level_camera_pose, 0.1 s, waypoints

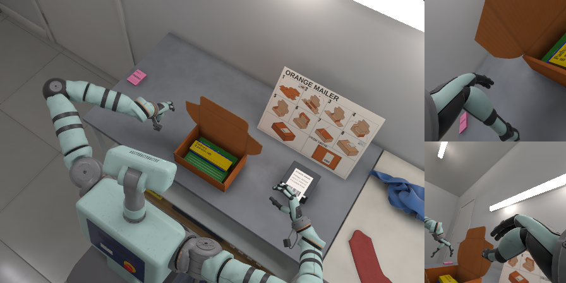R 228 1276 505, -74 26 63, 22 -79 58, 30, tips 13 18 105, 18 61 105, 4 61 105. L -177 1370 865, -3 100 2, -58 0 -81, 81, tips 13 16 100, 18 -94 101, 4 -95 102. Base. Camera 2300, 1 87 48, 100 -1 0
R557819376426526563522421558030t500500500i500500500m500500500 L456842466497600502442500419081t500500500i500500500m500500500 B500500500

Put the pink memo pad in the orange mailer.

R557819376427526563521421558029t500501500 L444845486500600500443500418081t500499500 B500501500
